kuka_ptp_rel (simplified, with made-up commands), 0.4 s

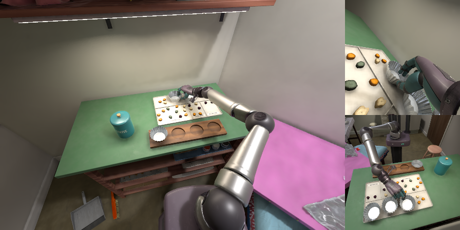R joints 39 81 69 64 -12 25 -69, 776 52 61, 33 33 -88, 62 63 47, 20, tips 15 29 124, 23 65 125, 6 64 125, -10 40 66, -21 39 59. Torso joints 645. Base. Camera 22 149 690, 67 -3 -74, -5 -100 0

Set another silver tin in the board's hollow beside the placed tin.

PTP_REL {A1 -1.00, A2 1.47, A3 -0.07, A4 -1.36, A5 -0.26, A6 0.06, A7 -0.87}
GRIP(6.4)
SET_thumb({thumb_x 0.0, thumb_y 7.5, thumb_z 0.1})
SET_index({index_x 0.0, index_y -6.9, index_z 0.1})
SET_middle({middle_x 0.0, middle_y -8.8, middle_z 0.1})
